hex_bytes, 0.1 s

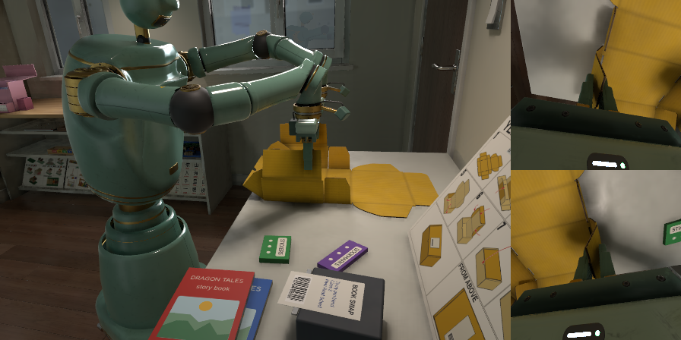R 114 324 837, 0 100 -1, -23 -1 -97, 13. L 173 323 1093, -2 100 0, -24 0 -97, 11. Base. Camera 440, -2 37 93, 100 6 0

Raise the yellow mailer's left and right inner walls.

7FE87F78980E8117FFA3E7F87897917F57FC7F5A3C800800800
